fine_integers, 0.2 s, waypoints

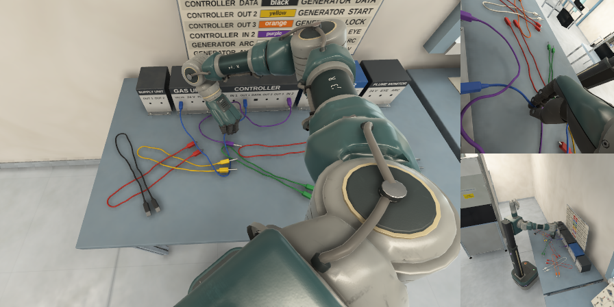R 456 -310 845, 0 -1 -100, -98 -18 0, 0, tips 15 40 125, 25 49 125, 7 50 127, -10 41 66, -21 39 60. Base. Head -37 60. Camera 107 -45 1442, 39 -30 -87, -61 -79 0
45608,-31028,84451,24127,-20092,92,0,1482,3994,12539,2484,4930,12523,658,5041,12661,-1022,4075,6566,-2112,3896,5973,0,0,0,-6532,10519

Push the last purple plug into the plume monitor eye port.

45001,-31822,84951,24649,-19457,207,33,1593,4948,12160,2302,4582,12394,571,4340,12360,-1022,4075,6266,-2112,3896,5773,-6,-4,-5,-6515,10514
